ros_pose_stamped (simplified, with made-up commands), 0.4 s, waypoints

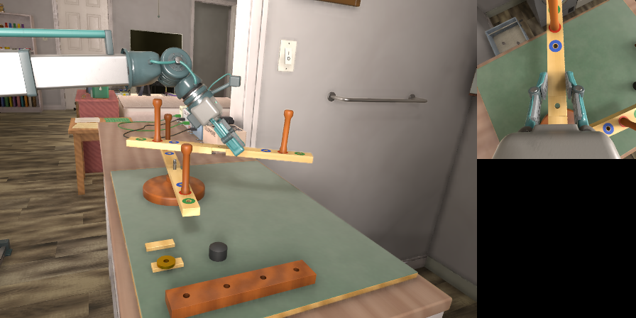R 935 2 141, 61 -31 -73, -45 -89 0, 31. Camera 623 -685 353, 40 86 -31, 91 -40 7
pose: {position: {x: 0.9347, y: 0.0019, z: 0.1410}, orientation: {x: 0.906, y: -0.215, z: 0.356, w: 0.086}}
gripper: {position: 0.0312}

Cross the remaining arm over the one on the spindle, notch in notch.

pose: {position: {x: 0.8444, y: 0.0505, z: 0.1378}, orientation: {x: 0.930, y: -0.052, z: 0.363, w: 0.021}}
gripper: {position: 0.0001}
